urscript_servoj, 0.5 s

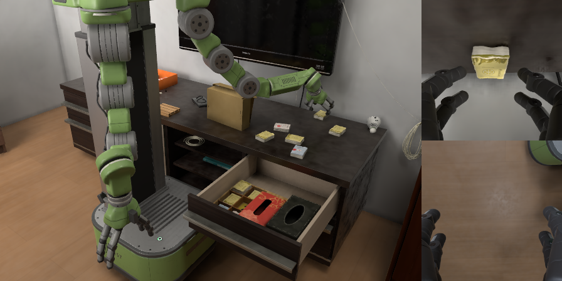R joints 42 -9 18 108 111 158 -21, 318 -415 545, 0 0 -100, 0 100 0, 126, tips 18 -74 147, 18 74 147, -18 74 147, -18 -74 147. L joints 55 32 1 62 138 73 105, 391 782 557, 5 64 -76, -100 7 0, 64, tips 18 40 147, 18 -40 147, -18 -40 147, -18 40 146. Torso joints 434. Base. Camera 951 -885 1271, -52 71 -47, 80 59 0
servoj([0.7413, -0.1635, 0.3115, 1.8848, 1.9379, 2.7623, -0.3746]) # right
rq_move(0) # right
set_thumb([0.018, -0.074, 0.147]) # right
set_index([0.018, 0.074, 0.147]) # right
set_middle([-0.018, 0.074, 0.147]) # right
set_ring([-0.018, -0.074, 0.147]) # right
servoj([0.9565, 0.5566, 0.0230, 1.0904, 2.4036, 1.2673, 1.8386]) # left
rq_move(125) # left
set_thumb([0.018, 0.040, 0.147]) # left
set_index([0.018, -0.040, 0.147]) # left
set_middle([-0.018, -0.040, 0.147]) # left
set_ring([-0.018, 0.040, 0.146]) # left
set_torso([0.434])
set_base([0.000, 0.000, 0.0000])

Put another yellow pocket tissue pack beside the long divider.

servoj([0.7416, -0.2184, 0.4203, 1.8272, 1.9486, 2.7503, -0.3640]) # right
servoj([0.9836, 0.7295, -0.1030, 0.8830, 2.4475, 1.0707, 1.9420]) # left
rq_move(126) # left
set_thumb([0.018, 0.041, 0.147]) # left
set_middle([-0.018, -0.039, 0.147]) # left
set_ring([-0.018, 0.039, 0.146]) # left
set_torso([0.430])
